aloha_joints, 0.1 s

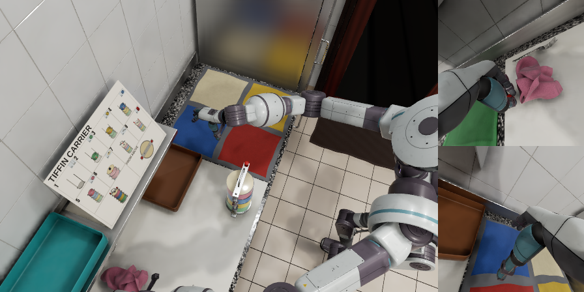R joints 87 19 -52 88 18 -94 60, 901 -54 156, 13 -4 -99, 95 -29 13, 119, tips 21 -14 152, 30 130 154, 6 130 155. L joints -58 125 52 46 116 -32 1, 880 734 42, 0 0 -100, -96 -27 0, 6, tips 22 -46 153, 30 -70 154, 5 -74 155. Torso joints 448. Base. Camera 496 763 1519, 20 -47 -86, -92 -39 0
[-1.020, 2.182, 0.909, 0.810, 2.024, -0.554, 0.024, 0.05, 0.022, -0.046, 0.153, 0.030, -0.070, 0.154, 0.005, -0.074, 0.155, 1.525, 0.338, -0.910, 1.539, 0.311, -1.633, 1.051, 1.00, 0.021, -0.014, 0.152, 0.030, 0.130, 0.154, 0.006, 0.130, 0.155, 0.448, 0.000, 0.000, 0.000]

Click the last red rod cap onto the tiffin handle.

[-0.930, 2.158, 0.874, 0.869, 1.975, -0.595, 0.073, 0.00, 0.022, -0.058, 0.149, 0.030, -0.063, 0.151, 0.006, -0.068, 0.152, 1.525, 0.338, -0.910, 1.540, 0.311, -1.633, 1.051, 1.00, 0.021, -0.014, 0.152, 0.030, 0.130, 0.154, 0.006, 0.130, 0.155, 0.448, 0.000, 0.000, 0.000]
